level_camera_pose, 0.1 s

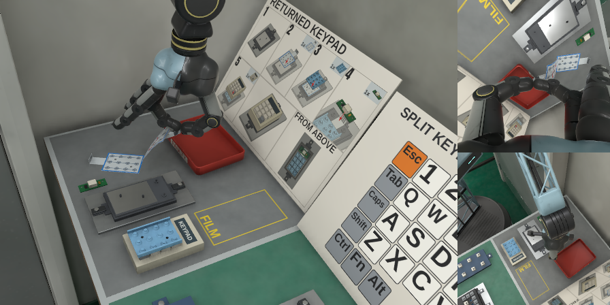R -66 547 727, -9 100 2, -97 -10 22, 0, tips 0 -13 158, 30 113 167, 0 8 160, -30 113 166. Camera 661, 3 64 77, 100 -5 0
R483637432491600502403490522000t500500500i500500500m500500500r500500500

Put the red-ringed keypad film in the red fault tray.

R486637436492600504408491538000t500501499i500505496m500498499
